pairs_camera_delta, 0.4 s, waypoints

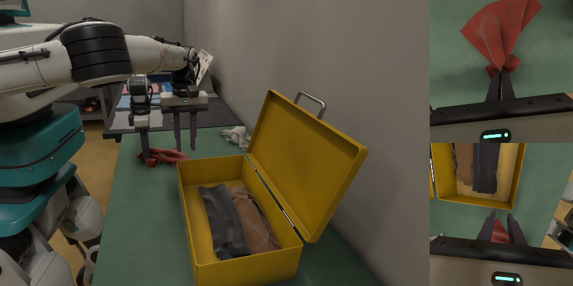R -89 10 763, -3 89 46, -97 9 -22, 31. L -259 40 941, -2 88 47, 23 46 -86, 4. Base. Camera 511, 3 -89 -46

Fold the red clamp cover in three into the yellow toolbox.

R: position x=-1 y=+0 z=-1 rotation rx=+0.1 ry=+0.9 rz=+0.4 | L: position x=-2 y=+6 z=-11 rotation rx=-0.1 ry=+1.9 rz=+1.0 grip=-4 | base forward=+0 left=+0 turn_left=+0.0
